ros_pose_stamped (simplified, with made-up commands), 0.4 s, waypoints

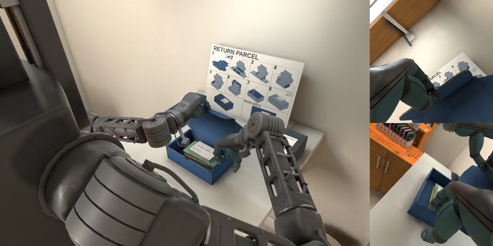R 471 -112 913, 0 1 -100, 8 100 1, 44, tips 15 19 124, 21 75 126, 3 80 127, -13 75 122. L 545 30 1036, 80 6 -60, -61 3 -80, 0, tips 15 -39 124, 21 -51 125, 4 -51 125, -13 -51 121. Base. Camera -43 -448 1525, 58 57 -58, 66 -74 -8
right_pose: {position: {x: 0.4707, y: -0.1116, z: 0.9134}, orientation: {x: 0.039, y: 0.999, z: 0.006, w: 0.000}}
right_gripper: {position: 0.0438}
right_thumb: {thumb_x: 0.0147, thumb_y: 0.0186, thumb_z: 0.1242}
right_index: {index_x: 0.0209, index_y: 0.0750, index_z: 0.1256}
right_middle: {middle_x: 0.0033, middle_y: 0.0798, middle_z: 0.1266}
right_ring: {ring_x: -0.0126, ring_y: 0.0748, ring_z: 0.1220}
left_pose: {position: {x: 0.5450, y: 0.0300, z: 1.0359}, orientation: {x: -0.634, y: 0.632, z: -0.291, w: 0.337}}
left_gripper: {position: 0.0000}
left_thumb: {thumb_x: 0.0153, thumb_y: -0.0389, thumb_z: 0.1238}
left_index: {index_x: 0.0210, index_y: -0.0511, index_z: 0.1255}
left_middle: {middle_x: 0.0041, middle_y: -0.0514, middle_z: 0.1247}
left_ring: {ring_x: -0.0127, ring_y: -0.0509, ring_z: 0.1212}
base: {forward: 0.0000, left: 0.0000, turn_left: 0.000}

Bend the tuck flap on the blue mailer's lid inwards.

right_pose: {position: {x: 0.4784, y: -0.1507, z: 0.9502}, orientation: {x: 0.262, y: 0.961, z: 0.060, w: -0.065}}
right_gripper: {position: 0.0315}
right_thumb: {thumb_x: 0.0154, thumb_y: 0.0269, thumb_z: 0.1236}
right_index: {index_x: 0.0209, index_y: 0.0689, index_z: 0.1249}
right_middle: {middle_x: 0.0043, middle_y: 0.0728, middle_z: 0.1246}
right_ring: {ring_x: -0.0126, ring_y: 0.0705, ring_z: 0.1220}
left_pose: {position: {x: 0.5449, y: 0.0289, z: 1.0385}, orientation: {x: -0.641, y: 0.639, z: -0.275, w: 0.323}}
left_gripper: {position: 0.0076}
left_thumb: {thumb_x: 0.0151, thumb_y: -0.0334, thumb_z: 0.1232}
left_index: {index_x: 0.0213, index_y: -0.0579, index_z: 0.1255}
left_middle: {middle_x: 0.0039, middle_y: -0.0582, middle_z: 0.1249}
left_ring: {ring_x: -0.0129, ring_y: -0.0563, ring_z: 0.1215}
base: {forward: -0.0001, left: 0.0000, turn_left: 0.000}
